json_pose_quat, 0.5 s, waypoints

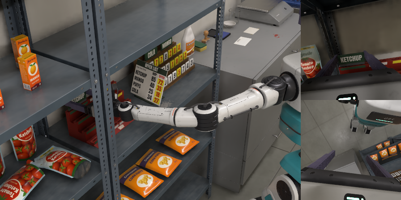R 333 -166 346, 0 0 -100, 0 100 0, 128. L 413 917 165, 83 56 -8, 56 -83 -2, 103. Base. Camera -1036 1142 1040, 79 -30 -53, -37 -93 -3
{"right": {"position": [0.333, -0.166, 0.346], "rotation": [0.000, 0.000, 1.000, 0.001], "gripper": 0.128}, "left": {"position": [0.413, 0.917, 0.165], "rotation": [0.205, -0.704, -0.207, -0.648], "gripper": 0.103}, "base": [0.000, 0.000, 0.000]}

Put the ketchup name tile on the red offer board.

{"right": {"position": [0.334, -0.166, 0.346]}, "left": {"position": [0.413, 0.917, 0.153], "rotation": [0.195, -0.707, -0.211, -0.647], "gripper": 0.091}, "base": [0.001, 0.000, 0.000]}
